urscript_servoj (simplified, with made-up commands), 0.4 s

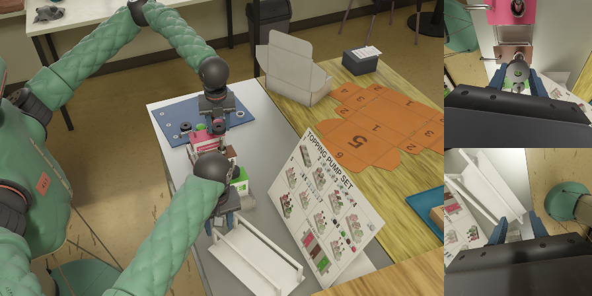R joints 120 61 -108 121 -74 90 -42, 641 -302 200, 0 0 -100, -99 -17 0, 46. L joints 113 36 -100 109 109 -88 157, 699 66 226, 0 1 -100, 100 -7 0, 45. Torso joints 520. Camera 596 -959 1082, 8 73 -68, 99 -16 -6
right: servoj([2.0877, 1.0676, -1.8830, 2.1054, -1.2972, 1.5704, -0.7385])
right: rq_move(149)
left: servoj([1.9806, 0.6276, -1.7415, 1.9057, 1.8961, -1.5351, 2.7436])
left: rq_move(151)
set_torso([0.520])

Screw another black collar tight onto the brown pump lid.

right: servoj([2.0870, 1.0682, -1.8834, 2.1071, -1.2983, 1.5689, -0.7377])
left: servoj([1.9688, 0.6176, -1.7553, 1.9024, 1.8844, -1.5105, 2.8071])
left: rq_move(158)
set_torso([0.521])
